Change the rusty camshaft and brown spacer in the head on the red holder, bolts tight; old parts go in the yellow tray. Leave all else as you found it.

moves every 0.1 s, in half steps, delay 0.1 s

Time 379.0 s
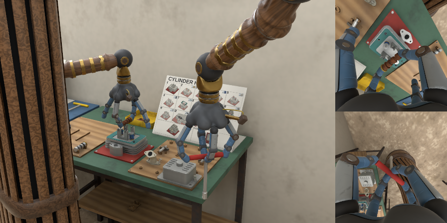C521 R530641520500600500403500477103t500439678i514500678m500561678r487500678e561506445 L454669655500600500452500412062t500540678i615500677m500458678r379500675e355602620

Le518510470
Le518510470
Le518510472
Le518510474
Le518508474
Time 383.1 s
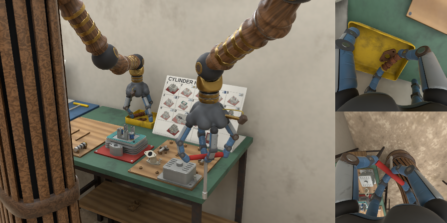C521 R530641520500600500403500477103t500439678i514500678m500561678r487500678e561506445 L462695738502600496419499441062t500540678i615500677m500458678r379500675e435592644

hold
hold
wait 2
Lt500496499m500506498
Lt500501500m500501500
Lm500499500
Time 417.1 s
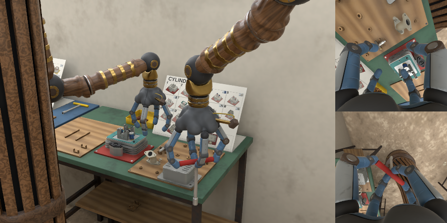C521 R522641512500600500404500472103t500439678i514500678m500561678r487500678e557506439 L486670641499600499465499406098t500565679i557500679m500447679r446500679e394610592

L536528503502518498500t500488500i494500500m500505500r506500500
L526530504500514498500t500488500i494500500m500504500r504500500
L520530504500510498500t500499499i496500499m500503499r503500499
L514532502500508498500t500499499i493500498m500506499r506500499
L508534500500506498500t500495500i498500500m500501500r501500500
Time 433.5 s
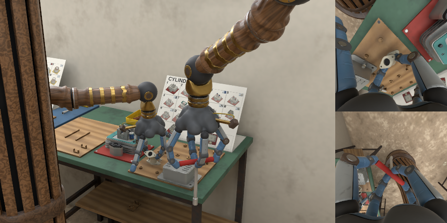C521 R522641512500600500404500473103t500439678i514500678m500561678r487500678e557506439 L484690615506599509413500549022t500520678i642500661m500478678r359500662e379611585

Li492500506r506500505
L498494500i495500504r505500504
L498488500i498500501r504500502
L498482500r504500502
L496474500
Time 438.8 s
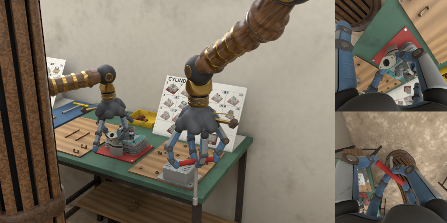C521 R522641512500600500404500473103t500439678i514500678m500561678r487500678e557506439 L443678636506599509412501548048t500534678i637500665m500466678r360500663e348605578

L498476500i507500494r495500496
L500452500
L506438500500498500500r496500496
L516434498500492500500t500503501i503500497m500497500
L544444491500478500500t500508501m500491500
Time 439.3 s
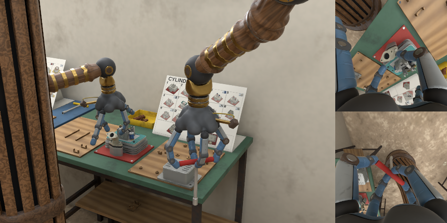C521 R522641512500600500404500473103t500439678i514500678m500561678r487500678e557506439 L444667635506599509412501547050t500535679i643500660m500465679r355500659e350606579

L574462487498464500500t500512500m500487500
L600488484498454502500
L616510482498446502500
L624520480498442500500t500502500
L624522478498442498500
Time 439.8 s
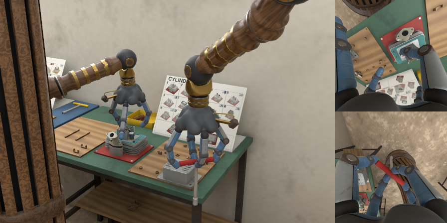C521 R522641512500600500404500473103t500439678i514500678m500561678r487500678e557506439 L469663631501600510400501507075t500547679i643500660m500453679r354500658e377611585

L622520478498444498500
L620520478498444498500
L622520478498444498500
L622520480498442496500
L622520480498442496500
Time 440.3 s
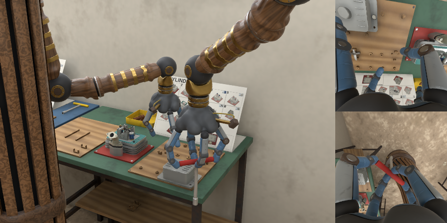C521 R522641512500600500404500472103t500439678i514500678m500561678r487500678e557506439 L504669625496600508412500453076t500548679i643500660m500452679r354500658e409607593

L620522478498444496500e622458508
L614524478498448496500
L602530480498454496500
L572540487498466496500
L540548491500480496500
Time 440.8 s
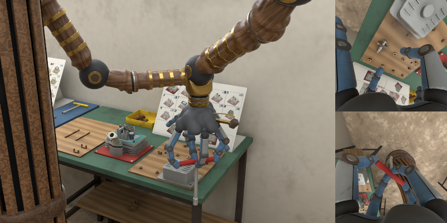C521 R522641512500600500404500472103t500439678i514500678m500561678r487500678e557506439 L535677619493600504446499416076t500548679i643500660m500452679r354500658e440593594

L516548496500490496500
L504540498
L496524500
L496508500
L496502500
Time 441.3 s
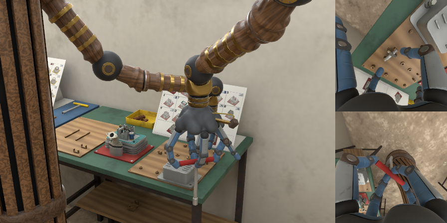C521 R522641512500600500404500472103t500439678i514500678m500561678r487500678e557506439 L539687618493600504452500412076t500548679i644500660m500452679r354500658e444590595

hold
hold
hold
L496512500
L498526500498502498500
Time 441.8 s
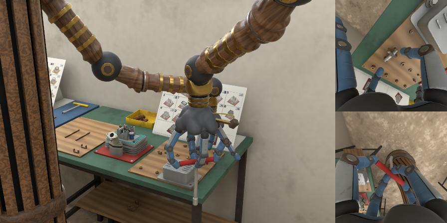C521 R522641512500600500404500473103t500439678i514500678m500561678r487500678e557506439 L539689618494600504451500413076t500548679i644500660m500452679r354500658e444590595

L498526500
L496522500
L496520500
L496518500
hold
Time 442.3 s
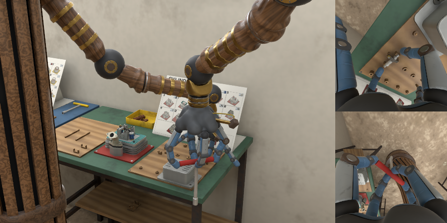C521 R522641512500600500404500472103t500439678i514500678m500561678r487500678e557506439 L539696618494600503451499413076t500548679i644500660m500452679r354500658e447588596

hold
L496498500
Lt500497500i502500498m500503500
Lt500492500m500509500
Lt500494500m500505500
Lt500496499i502500498m500507498r503500502
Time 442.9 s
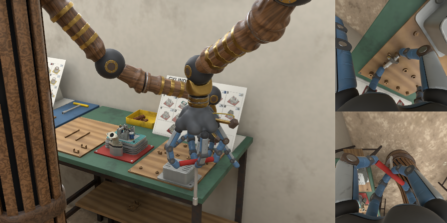C521 R522641512500600500404500473103t500439678i514500678m500561678r487500678e557506439 L539696618494600503451500413063t500541679i642500661m500458679r354500658e447588596

Lt500498500i504500497m500503500r499500500
Lt500496500m500505500
Lt500501500
Lt500499499i501500499m500503499r501500501
Lt500495498i494500505m500506497r507500506
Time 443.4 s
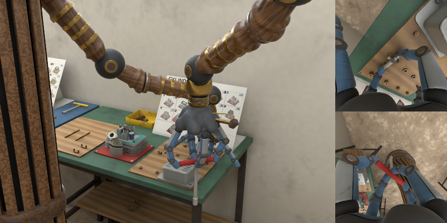C521 R522641512500600500404500473103t500439678i514500678m500561678r487500678e557506439 L539696618494600503451500413060t500541679i646500658m500462679r354500657e447588596

Li492500506
L498496500t500494498i492500506m500506498r508500506
L498488500i492500506r508500506
L496480500i492500505r508500506
L496476500i492500505r508500505
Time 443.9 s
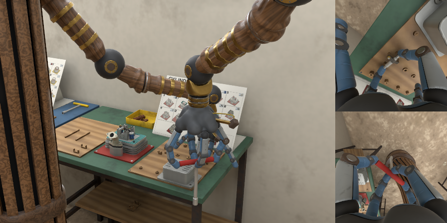C521 R522641512500600500404500473103t500439678i514500678m500561678r487500678e557506439 L539694618495600503451500413058t500540678i634500667m500462679r365500667e446589596

L496476500i492500505r508500505
L496482500i494500504r508500505
L496490500i494500504r508500505
Li494500503
L498496500
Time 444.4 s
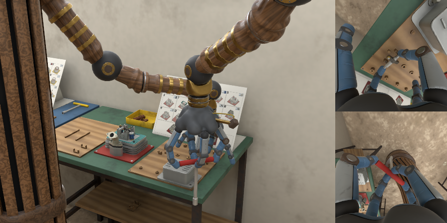C521 R522641512500600500404500473103t500439678i514500678m500561678r487500678e557506439 L539691618495600503451500413058t500539678i623500673m500462679r377500674e444590595

hold
hold
L494474502
L486450504
L462442513500500498500
L434448523
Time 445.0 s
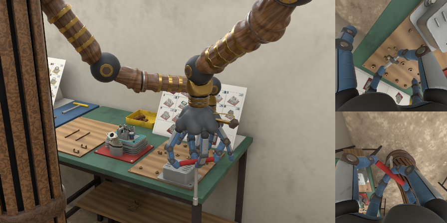C521 R522641512500600500404499472103t500439678i514500678m500561678r487500678e557506439 L537684619495600503451500413058t500539678i621500674m500462679r378500675e438594595

L411460535
L397472542498500500500
L391478544498500500500
L389478544498498500500
L391476542
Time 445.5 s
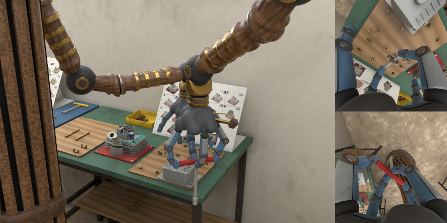C521 R522641512500600500404500473103t500439678i514500678m500561678r487500678e557506439 L512674629498600502451500413058t500539678i621500674m500462679r378500675e412606594

L391476542500500500500
L391476544500500500500
L389478544498500500500
L389476544
L391478544498498500500
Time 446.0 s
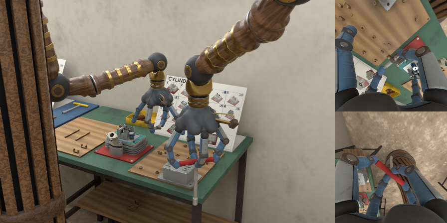C521 R522641512500600500404500473103t500439678i514500678m500561678r487500678e557506439 L483667641500600501451500413058t500539678i621500674m500462679r378500675e390610591

L395480542
L401488538
L424508529
L452528519500500500500
L474536510
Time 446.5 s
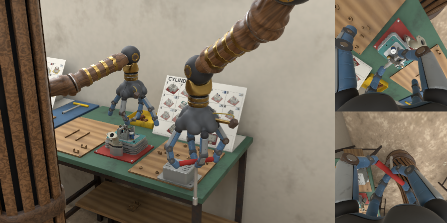C521 R522641512500600500404500473103t500439678i514500678m500561678r487500678e557506439 L460665651500600500451500413058t500539678i621500674m500462679r378500675e378610587

L488534502
L496522500
hold
hold
L496500500
